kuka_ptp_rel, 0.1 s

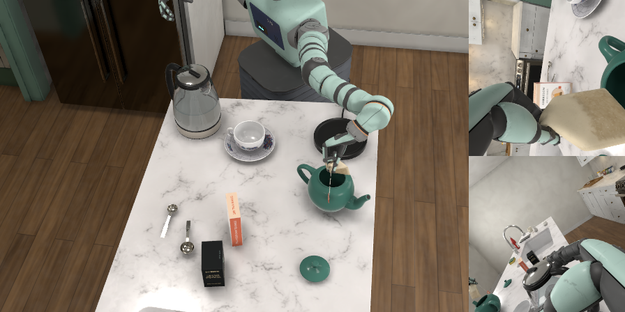R joints 72 64 -17 119 -91 55 -109, 441 -53 318, -31 93 -18, 95 31 -4, 81, tips 13 -10 103, 18 89 104, 3 90 105. L joints 114 69 95 43 73 136 -8, 429 722 213, 43 38 -82, -66 75 0, 0, tips 9 -35 105, 13 -45 106, 5 -38 53. Torso joints 183. Camera 1218 1508 1540, -34 -56 -75, -82 57 -5

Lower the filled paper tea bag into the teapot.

L: PTP_REL {A1 0.04, A2 0.13, A3 -0.04, A4 -0.15, A5 -0.02, A6 0.02, A7 0.03}
